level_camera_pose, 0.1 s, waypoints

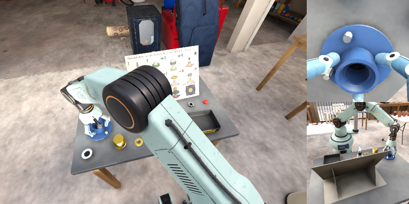R -283 609 346, 0 100 0, -97 0 -23, 60, tips 0 -38 146, 32 19 146, -33 19 146. Base. Camera 650, 0 77 64, 100 0 0
R429652337500600500403500477060t500500500i500500500m500500500 B500500500

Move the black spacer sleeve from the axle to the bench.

R429649337500600500403500477060t500501500m501500500
